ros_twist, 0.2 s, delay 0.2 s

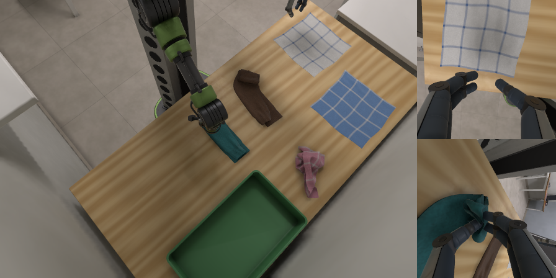R 230 -227 839, -36 65 -67, -33 59 74, 0, tips 0 -15 143, 12 1 146, -12 0 146. L 321 331 904, 21 2 -98, -28 -96 -8, 30, tips 0 24 145, 12 -23 146, -12 -23 146. Base. Camera 441 -624 1750, -16 29 -94, 86 51 1

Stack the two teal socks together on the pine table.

right_twist: {linear: {x: 0.001, y: 0.000, z: -0.002}, angular: {x: 0.01, y: 0.00, z: 0.01}}
right_gripper: {position: 0.000}
right_thumb: {thumb_x: 0.000, thumb_y: 0.000, thumb_z: 0.000}
right_index: {index_x: 0.000, index_y: 0.000, index_z: 0.000}
right_middle: {middle_x: 0.000, middle_y: 0.000, middle_z: 0.000}
left_twist: {linear: {x: 0.000, y: 0.000, z: 0.000}, angular: {x: 0.00, y: 0.00, z: 0.00}}
left_gripper: {position: 0.030}
left_thumb: {thumb_x: 0.000, thumb_y: 0.000, thumb_z: 0.000}
left_index: {index_x: 0.000, index_y: 0.000, index_z: 0.000}
left_middle: {middle_x: 0.000, middle_y: 0.000, middle_z: 0.000}
cmd_vel: {linear: {x: 0.000, y: 0.000}, angular: {z: 0.00}}
